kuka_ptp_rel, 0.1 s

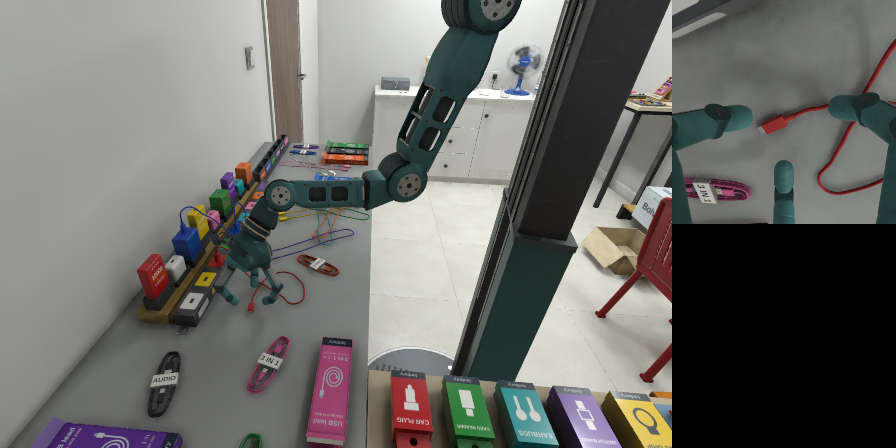R joints -29 12 81 24 -53 150, 451 261 26, 2 12 -99, -61 -79 -10, 66, tips 0 -37 144, 43 25 149, -32 19 143. Torso joints 811. Base. Camera 107 762 580, 24 -81 -53, -96 -30 1

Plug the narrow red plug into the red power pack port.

PTP_REL {A1 -0.02, A2 0.10, A3 -0.08, A4 -0.02, A5 -0.04, A6 0.05}
GRIP(60.1)
SET_index({index_x -4.3, index_y -2.5, index_z -1.9})
